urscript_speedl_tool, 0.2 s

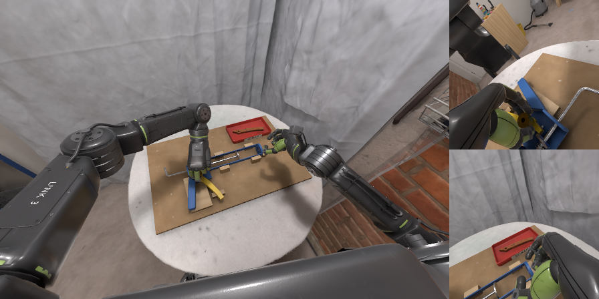R 147 477 398, -68 67 31, 42 1 91, 18, tips 17 24 106, 17 70 108, 6 44 74, -10 40 66, -22 39 59. L -102 557 324, 0 100 0, 2 0 100, 20, tips 15 -29 124, 24 -61 125, 6 -66 126, -10 -43 56, -22 -42 51. Base. Head -9 52. Camera 626, 0 79 61, 100 0 0

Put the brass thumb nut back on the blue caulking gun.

speedl(in_tool([0.000, 0.000, 0.000, 0.00, 0.00, 0.00]), a=5) # right
rq_move(205) # right
set_thumb([0.000, 0.000, 0.000]) # right
set_index([0.000, 0.000, 0.000]) # right
set_middle([0.000, 0.000, 0.000]) # right
set_ring([0.000, 0.000, 0.000]) # right
set_little([0.000, 0.000, 0.000]) # right
speedl(in_tool([-0.003, -0.004, 0.001, -0.04, 0.01, -1.32]), a=5) # left
rq_move(191) # left
set_thumb([0.002, 0.036, 0.005]) # left
set_index([0.000, -0.026, 0.003]) # left
set_middle([-0.003, -0.029, 0.006]) # left
set_ring([0.000, 0.000, 0.000]) # left
set_little([0.000, 0.000, 0.000]) # left
set_base([0.000, 0.000, 0.00])
set_head([0.00, 0.00])
